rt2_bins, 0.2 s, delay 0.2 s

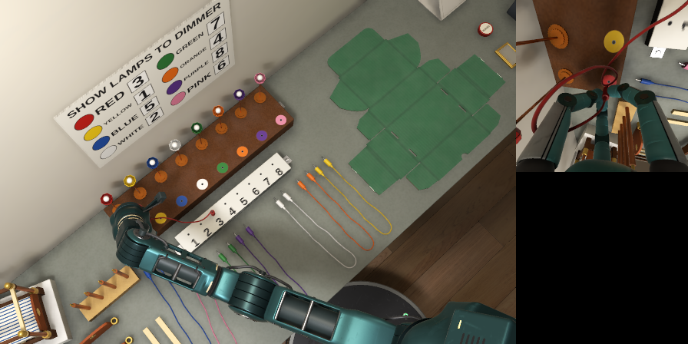R 749 -17 878, 19 4 -98, -62 78 -9, 4, tips 0 -7 151, 16 9 152, -5 3 152. Base. Camera 352 89 2211, 13 -27 -96, -91 -41 0

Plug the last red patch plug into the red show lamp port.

0 127 128 126 127 130 128 222 128 128 128 128 128 128 128 128 128 128 128 128
